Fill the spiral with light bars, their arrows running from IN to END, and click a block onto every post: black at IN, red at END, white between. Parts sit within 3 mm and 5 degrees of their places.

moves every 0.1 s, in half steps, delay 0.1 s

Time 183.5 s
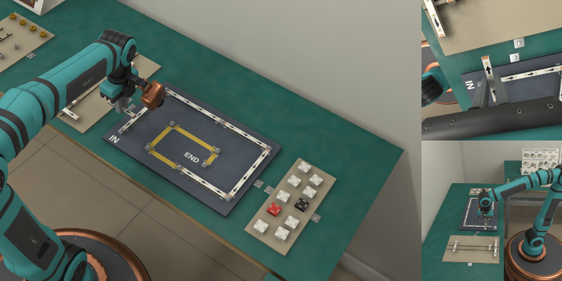C551 R456781499499600500557500582013

R588506406
R589510408
R588514406
R584518411
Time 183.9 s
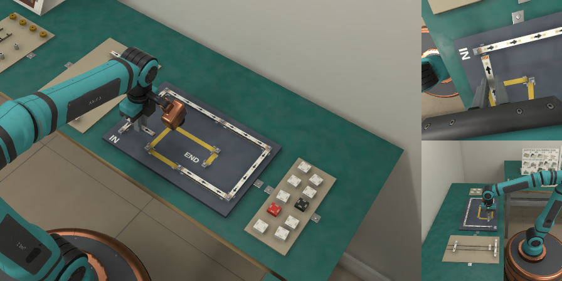C551 R473782482499600500557500582013

R577522418
R560522437499498498500
R541522456
R523514477
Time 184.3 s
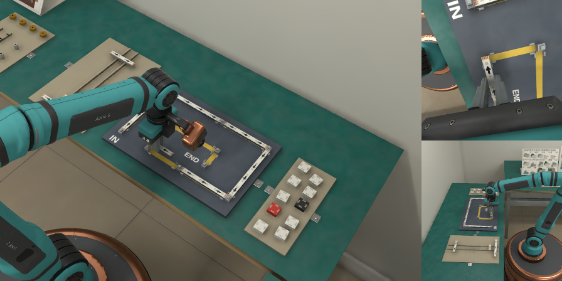C551 R484786470499600500557500582013

hold
hold
hold
hold
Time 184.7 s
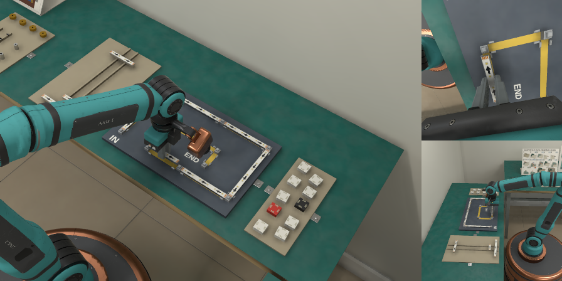C551 R487788467500600500556500583013

hold
hold
R497498499
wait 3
R499506498
R499516498
R497522499
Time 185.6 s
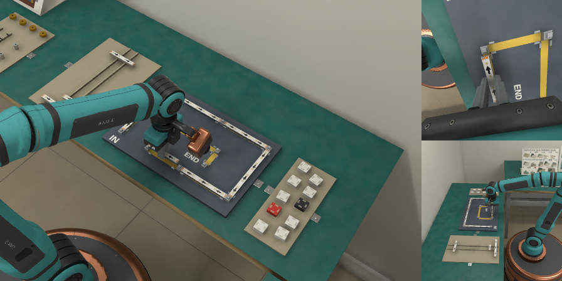C551 R487788467500600500556500583013

R497522499
R499518498
R499514498
hold
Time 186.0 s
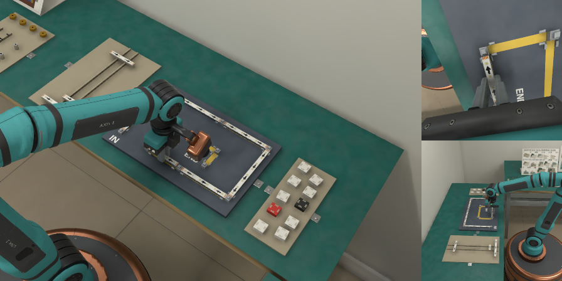C551 R487792467500600500556500583013

R499502498
hold
hold
R499498498500502500510
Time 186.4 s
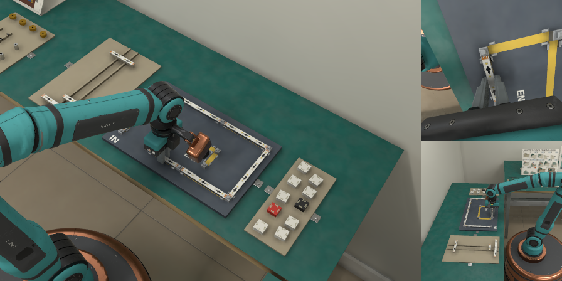C551 R487793467500600500556500583013

hold
hold
hold
R499488498
R499470498
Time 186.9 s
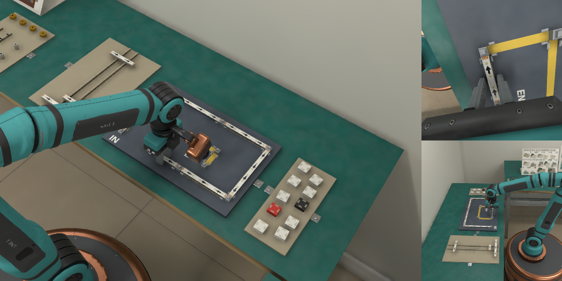C551 R487793467500600500557500582023

R495458508
R490458522
R479466550
R466470579
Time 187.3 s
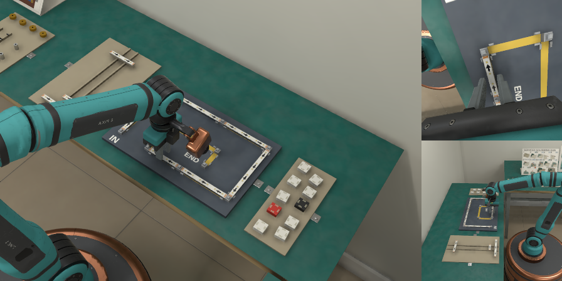C551 R486787469500600500557500582023

R455474603
R449478616
R447482621
R447486624
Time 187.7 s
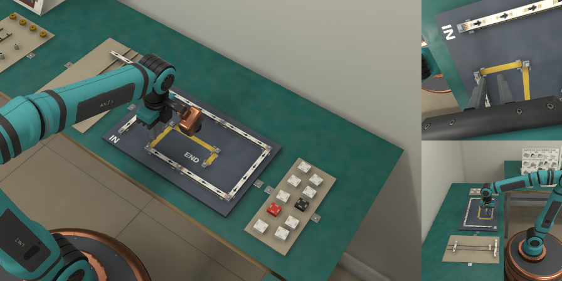C551 R479783487500600499557500582023

R447488624
R446492622
R447494621
R447496621
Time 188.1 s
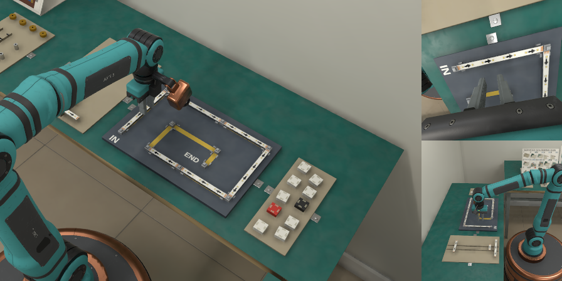C551 R470781508500600499557501582023

R448498623
R447502624
R447504624
R447506624
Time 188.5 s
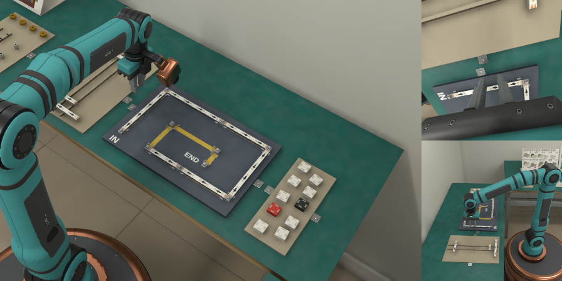C551 R461781529500600499557501582023

R448508623
R448512623
R451514619
R453516611
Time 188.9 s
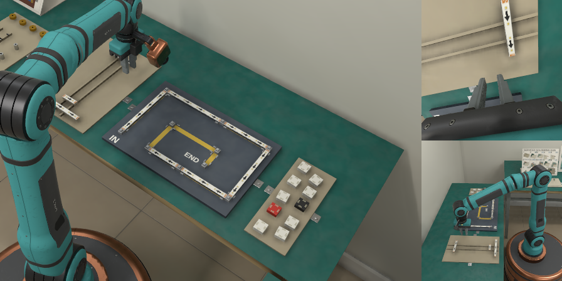C551 R453783550500600499557501582023

R460518592
R471518567
R483514541
hold
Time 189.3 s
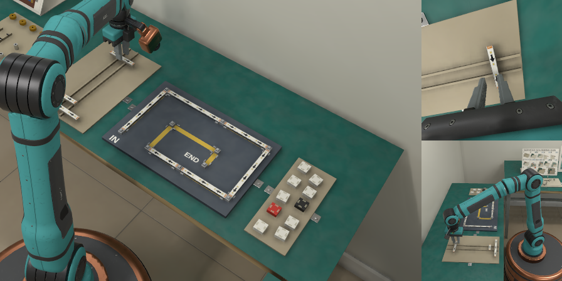C551 R446786566500600499557501582023

R497500507
hold
hold
hold
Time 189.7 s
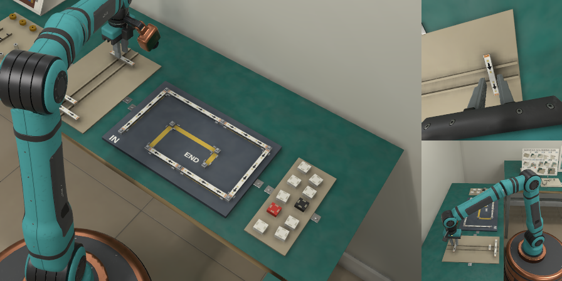C551 R445787567500600500557500582023

R501512497
R501526497
R501532497
R502524499
R501512497
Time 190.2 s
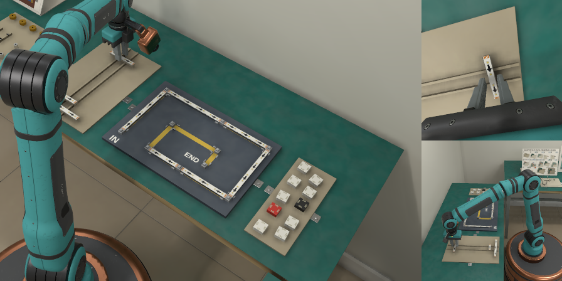C551 R446791567500600500557500582023

R501504497
R499500498
R499498498500498500477
hold
